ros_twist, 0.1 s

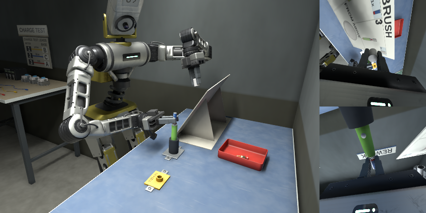R 405 -69 154, 96 13 24, -13 99 -1, 13. L 400 110 276, 33 -10 -94, 87 -35 34, 23. Base. Camera 830 -745 489, -56 76 -33, 80 60 2

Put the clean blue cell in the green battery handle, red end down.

right_twist: {linear: {x: 0.000, y: 0.000, z: 0.000}, angular: {x: 0.00, y: 0.00, z: 0.00}}
right_gripper: {position: 0.000}
left_twist: {linear: {x: 0.000, y: 0.000, z: 0.000}, angular: {x: 0.00, y: 0.00, z: 0.00}}
left_gripper: {position: 0.000}
cmd_vel: {linear: {x: 0.000, y: 0.000}, angular: {z: 0.00}}
